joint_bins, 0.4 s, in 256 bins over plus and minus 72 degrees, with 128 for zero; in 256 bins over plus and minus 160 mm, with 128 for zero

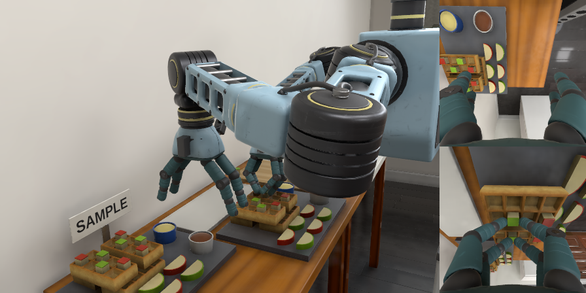R joints 86 23 -104 112 -97 55 82, 350 61 939, -4 37 -93, -99 -12 0, 17, tips 19 -16 131, 19 17 131, -19 9 128, -19 -8 128. L joints 109 110 -101 138 -89 99 -146, 288 384 1049, 0 0 -100, -100 -9 0, 112, tips 19 73 127, 19 -72 127, -19 -72 127, -19 73 128. Torso joints 758. Base. Camera -127 889 1331, 57 -78 -28, -81 -58 -4

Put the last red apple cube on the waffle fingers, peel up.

128 128 128 128 128 128 128 61 128 125 128 128 131 128 128 134 130 128 121 130 128 128 128 128 128 128 128 255 128 128 128 128 128 128 128 128 128 128 128 128 128 128 128 128
